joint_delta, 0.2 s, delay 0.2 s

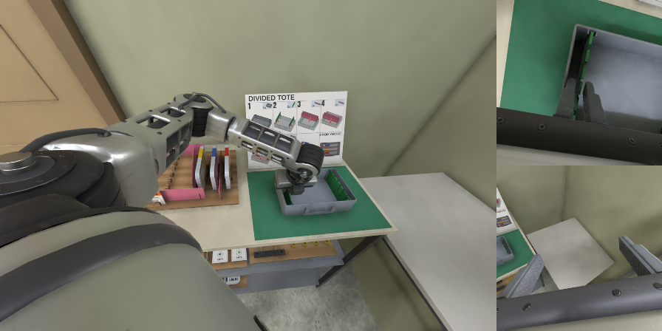R joints 19 110 36 116 -77 76 9, 376 -330 560, 87 4 -50, 27 -88 39, 110. L joints 78 39 -99 105 -123 86 118, 460 198 55, 24 26 -93, 73 -68 0, 13. Torso joints 445. Base. Head 42 43. Camera 102 55 501, 55 49 -68, 67 -75 0

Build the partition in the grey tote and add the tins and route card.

R501500500500500501500500 L515506510513515517496500 B500500500 E499500
